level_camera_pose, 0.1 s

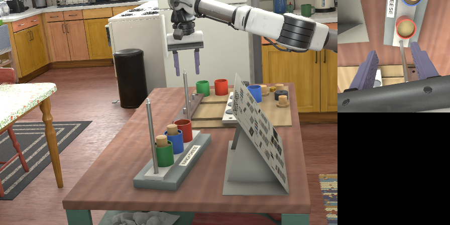R 24 358 1477, 0 100 0, -100 0 1, 51. Base. Camera 1501, -3 31 95, 99 10 0
R506590619500600500400500501051 B500500500

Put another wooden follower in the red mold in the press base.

R519588632500600501400500501051
